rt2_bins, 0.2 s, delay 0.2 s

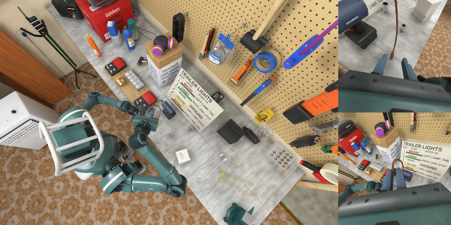R 404 -85 473, 69 49 -54, 57 -82 -2, 10. L 399 0 80, 31 -69 -66, -93 -37 -6, 40. Base. Camera 280 -355 1274, 22 24 -95, 74 -67 0

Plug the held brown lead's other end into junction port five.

0 128 128 128 128 128 128 255 133 120 114 140 129 135 162 128 128 128
